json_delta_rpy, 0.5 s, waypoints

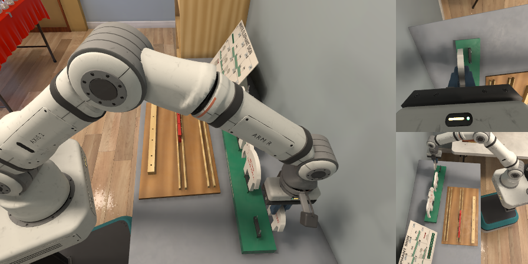R 616 -309 169, 0 0 -100, -92 39 0, 11. Base. Camera 303 -446 732, 31 60 -73, 90 -43 3

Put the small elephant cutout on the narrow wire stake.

{"arm": {"position": {"x": 0.2, "y": 0.0, "z": -3.0}, "rotation": {"roll": 0.0, "pitch": -0.1, "yaw": 0.0}, "grip": 0.00}, "base": {"forward": 0.1, "left": 0.0, "turn_left": 0.0}}
